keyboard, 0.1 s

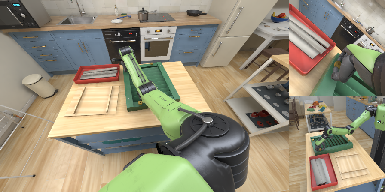R -155 489 653, 0 100 0, -29 0 96, 12, tips 19 29 106, 17 67 108, 6 44 71, -10 41 65. Base. Head -35 52. Camera 540, 0 79 62, 100 0 0

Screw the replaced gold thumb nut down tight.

> z2 thumb -4 0 1 index 6 0 1
